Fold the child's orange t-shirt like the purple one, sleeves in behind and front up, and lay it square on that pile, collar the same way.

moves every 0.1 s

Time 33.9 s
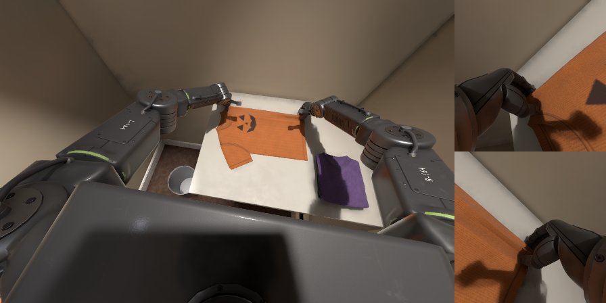C563 R595653377500600501516499599020t513523605i518555605m503555605r489555602l476556592e592574287 L499653393500600500483500401020t513478604i517445605m504445605r490445602l477444592e453576316

R498497499t500495500i500505500m500505500r500506500l501507500 L499498499t500504500i500494500m500494500r500494500l500493500
R499496499r500506500 L499496500m500495500r500494500
R499494500 L499494500
R499491500 L500491500
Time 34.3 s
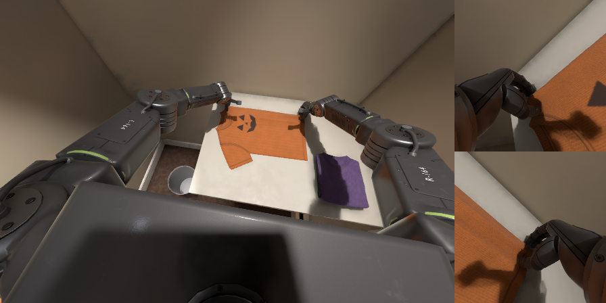C563 R595652377500600501516499599030t513518605i518560605m503560605r489561602l477563592e591574287 L499652393500600500483500401029t513481604i517439605m503440605r489439602l477437592e453576316

R499487499 L499487499t500501500e499491504
R499483498 L499483498
R499477497 L499478497
R498474497 L499475497
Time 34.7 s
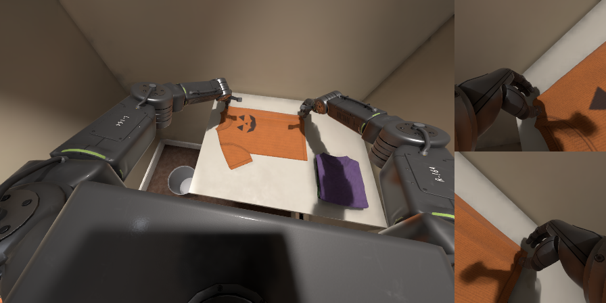C563 R595647378500600501516499599030t513518605i518560605m503560605r489561602l477563592e594571287 L499648393500600500483500401030t513482604i517439605m503440605r489439602l477437592e451572318

R499479496 L498480497
L499488497
hold
hold
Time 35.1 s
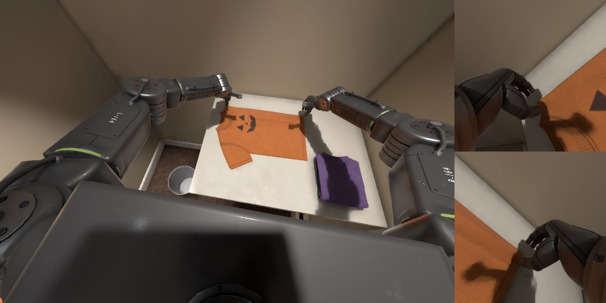C563 R595643377500600501516499599030t513518605i518560605m503560605r489561602l477563592e597568285 L499644393500600500483500401030t513482604i517439605m503440605r489439602l477437592e448569319

hold
R497498493t500498500i500502500m500503500r500502500l500502500 L498498492t500503500i500498500m500497500r500497500l500497500
R496498486t500494500i500506500m500506500r500506500l500506500 L497498486t500506500i500494500m500494500r500494500l500494500
R495498479e516492489 L496497478
R494498473 L496497473
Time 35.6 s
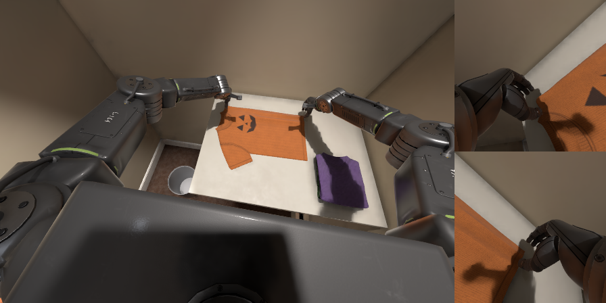C563 R594643374500600501516499599039t513514605i518565605m503565605r489566602l477568592e600566283 L499643390500600501483501401039t512486604i517434605m503435605r489434602l476432592e444569319

R494499468499501500500 L495498467
R493499465 L495498464e476495499
R492499462 L495499461e477495498
R492499461 L494499459
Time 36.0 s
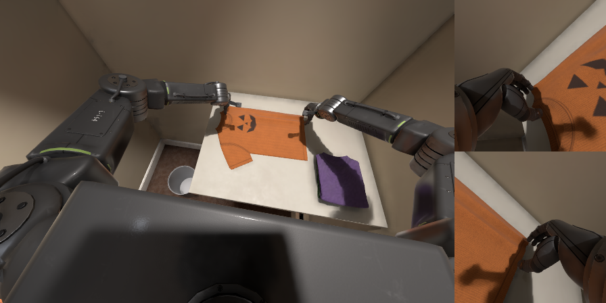C563 R592643364500600500517500599042t513512605i518566605m503566605r489567602l477569592e608564276 L498643379500600501483501401041t512488604i517433605m503434605r489433602l476431592e435567318

R492501460 L494501458
R492503460 L494503458
R492507461 L495507460
R492510463 L495510463e488506495
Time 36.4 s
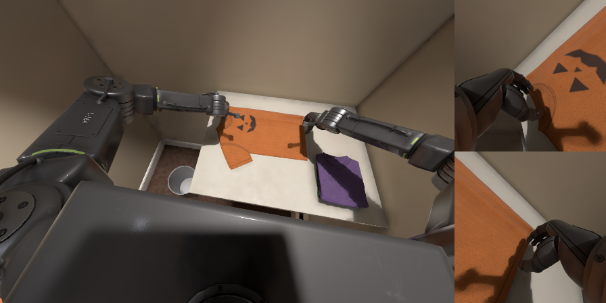C563 R590644351500600500517499599042t513512605i518566605m503566605r489567602l477569592e615564268 L496644366500600501483501401041t512488604i517433605m503434605r489433602l476431592e428568317

R493512467 L495513466
R494513471 L496513470
R495512475 L497513474499500500500
R496510480e503502493 L497511479
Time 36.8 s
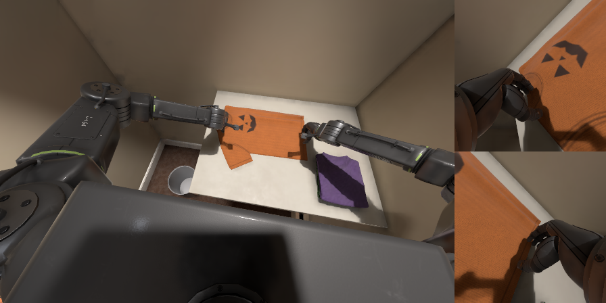C563 R588647343500600500517500599042t513512605i518566605m503566605r489567602l477569592e617566262 L495647357500600501483501401041t512488604i517433605m503434605r489433602l476431592e425570315

R497507487 L497507486
R498503493
hold
hold
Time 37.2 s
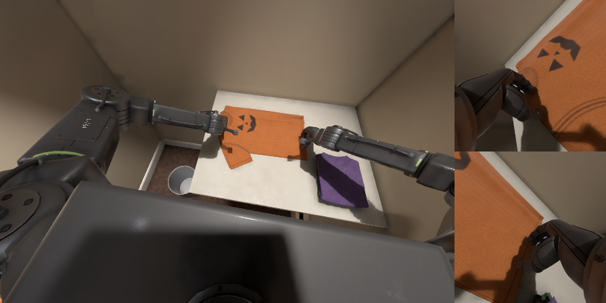C563 R587650339500600500517500599042t513512605i518566605m503566605r489567602l477569592e618566261 L494650353500600500483500401041t512488604i517433605m503434605r489433602l476431592e424572314

hold
hold
L500499499
R500500499
R500500500 L501499500
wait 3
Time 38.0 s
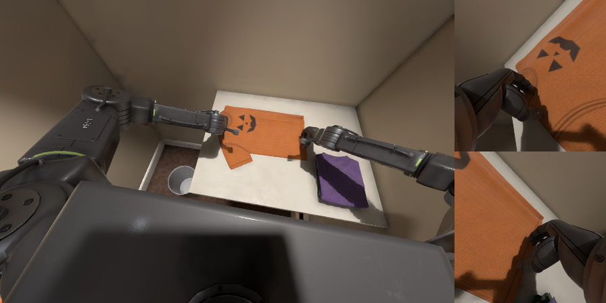C563 R587650339500600500517500599042t513512605i518566605m503566605r489567602l477569592e618566261 L495650353500600500483500401041t512488604i517433605m503434605r489433602l476431592e424572314

hold
R499501499 L499501499
R499503499 L499503499
R499505499 L499505499
R499506499 L499506499
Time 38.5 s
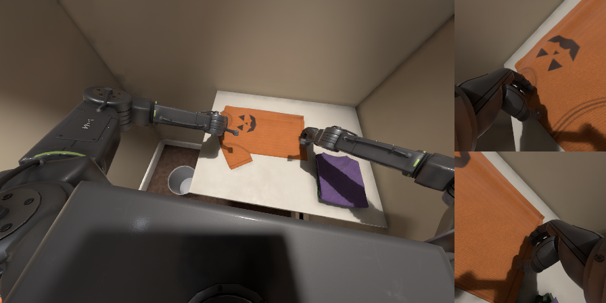C563 R587651339500600500517500599042t513512605i518566605m503566605r489567602l477569592e618567261 L495651353500600500483500401041t512488604i517433605m503434605r489433602l476431592e424572314

R499506498 L499507498
R499506498 L499507498
R499506498 L499507498
R499506499 L498507499
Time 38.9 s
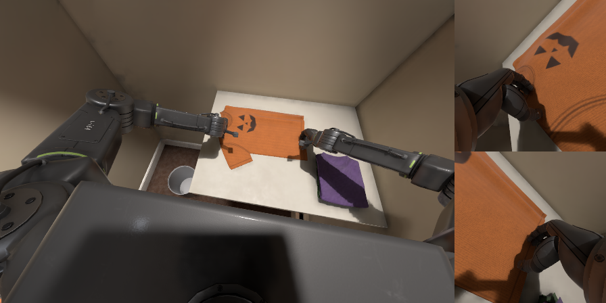C563 R587653338500600500517500599042t513512605i518566605m503566605r489567602l477569592e617568261 L495653353500600500483500401041t512488604i517433605m503434605r489433602l476431592e425574314

R499506499 L498507499
R499506499 L499507499
R500507499 L499506499
R500507499 L499506499
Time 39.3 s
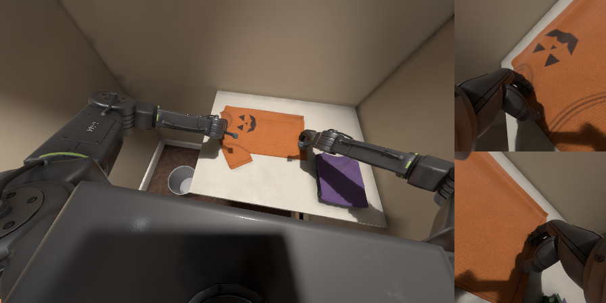C563 R587655339500600500517500599042t513512605i518566605m503566605r489567602l477569592e617569262 L495655353500600500483500401041t512488604i517433605m503434605r489433602l476431592e425575314

R499499499m500501500 L499499499
hold
L500499500
Lt500501500
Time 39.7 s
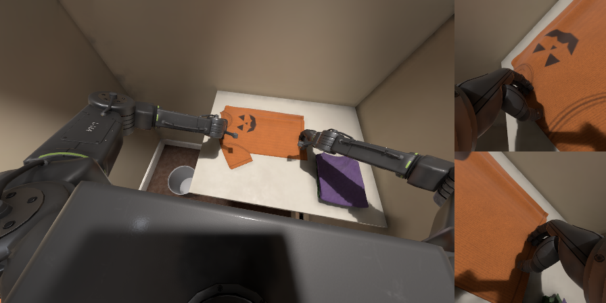C563 R587655339500600500517500599042t512512605i518566605m503567605r489567602l477569592e617569262 L494655353500600500483500401041t513488604i517433605m503434605r489433602l476431592e425575313

Lm500499500
hold
Ri500501501m501500501
R500500499
Ri500501500 L499501499
R500501499 L499502499
R500502499m500501500 L500503499
L500504499
